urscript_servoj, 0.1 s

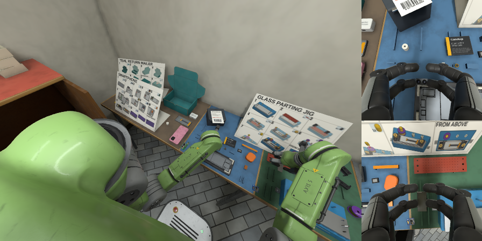R joints 7 -27 94 46 143 114 -134, 553 -254 110, 34 -3 -94, -1 -100 3, 8, tips 18 -14 129, 18 10 128, -18 15 131, -18 -15 131. L joints -22 -31 63 81 15 -99 140, 524 93 49, 55 6 -83, 2 -100 -6, 11, tips 18 14 129, 18 -13 128, -18 -18 131, -18 18 131. Torso joints 709. Base. Camera 98 41 700, 54 35 -76, 54 -84 0
servoj([0.1230, -0.4643, 1.6397, 0.7973, 2.4951, 1.9889, -2.3383]) # right
rq_move(240) # right
set_thumb([0.018, -0.014, 0.129]) # right
set_index([0.018, 0.010, 0.128]) # right
set_middle([-0.018, 0.015, 0.131]) # right
set_ring([-0.018, -0.015, 0.131]) # right
servoj([-0.3754, -0.5461, 1.0939, 1.4176, 0.2631, -1.7258, 2.4383]) # left
rq_move(233) # left
set_thumb([0.018, 0.014, 0.129]) # left
set_index([0.018, -0.013, 0.128]) # left
set_middle([-0.018, -0.018, 0.131]) # left
set_ring([-0.018, 0.018, 0.131]) # left
set_torso([0.709])
set_base([0.000, 0.000, 0.0000])

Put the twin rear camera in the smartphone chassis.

servoj([0.1226, -0.4597, 1.6370, 0.7943, 2.4955, 1.9875, -2.3373]) # right
set_thumb([0.018, -0.013, 0.129]) # right
set_index([0.018, 0.010, 0.129]) # right
set_middle([-0.018, 0.010, 0.128]) # right
set_ring([-0.018, -0.010, 0.128]) # right
servoj([-0.4616, -0.6132, 1.0712, 1.4697, 0.1749, -1.6845, 2.5142]) # left
set_middle([-0.018, -0.013, 0.128]) # left
set_ring([-0.018, 0.012, 0.128]) # left
set_base([0.000, 0.000, -0.0001])
